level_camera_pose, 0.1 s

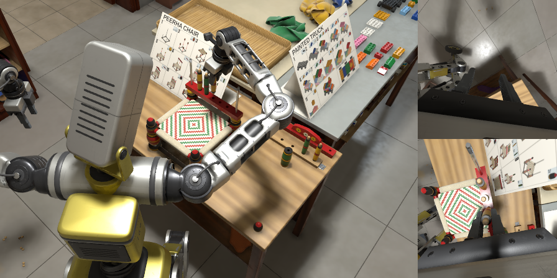R 20 901 985, -19 97 17, 66 0 75, 18. L -609 957 850, 0 100 0, 1 0 100, 54. Base. Camera 1899, 0 78 62, 100 0 0
R505725496481597517566500575018 L348739462500600500501500600054 B500500500

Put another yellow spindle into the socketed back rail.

R505728496480597517566500575000
